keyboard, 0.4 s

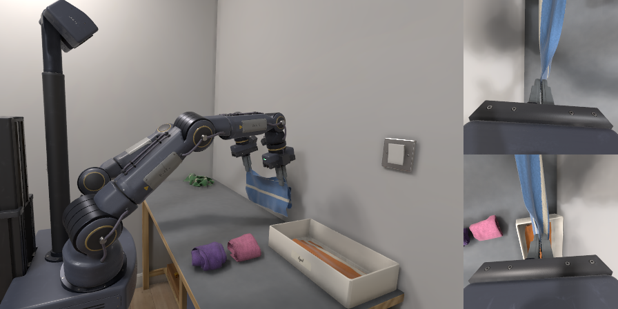R 197 232 952, 25 96 12, 86 -28 42, 3. L 84 231 1178, 25 96 12, -86 28 -43, 3. Base. Camera 1231, 1 14 99, 100 -4 0

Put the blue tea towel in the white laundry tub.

R> z2 L> x2 B 0 -118 0.1
